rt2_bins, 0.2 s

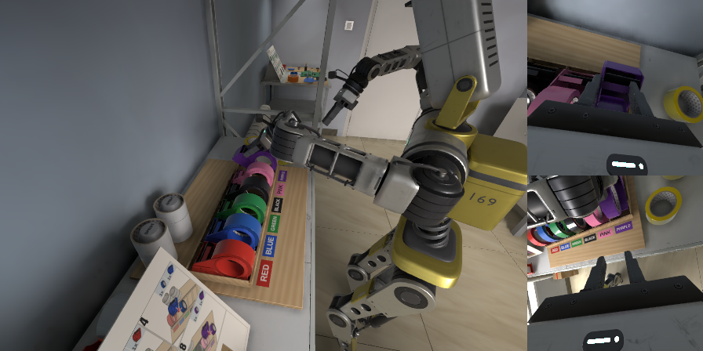R 381 -120 256, 38 43 -82, 42 -87 -26, 34. L 620 37 127, 68 31 -66, 41 -91 0, 49. Base. Camera 115 680 605, 45 -67 -59, -83 -56 1

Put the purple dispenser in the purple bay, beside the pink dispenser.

0 128 128 128 128 128 128 177 129 129 118 123 137 128 185 128 128 128
